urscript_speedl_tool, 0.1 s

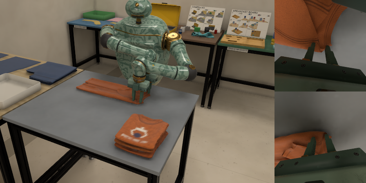R 70 661 1309, -9 99 -5, 91 6 -42, 29. L 18 664 1200, -5 100 2, 91 5 -41, 32. Base. Camera 686, 1 45 89, 100 -3 0

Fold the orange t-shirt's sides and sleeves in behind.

speedl(in_tool([0.001, 0.004, 0.025, 0.00, 0.00, 0.00]), a=5) # right
rq_move(188) # right
speedl(in_tool([-0.003, 0.002, 0.020, 0.00, 0.00, 0.00]), a=5) # left
rq_move(181) # left
set_base([0.000, 0.000, 0.00])
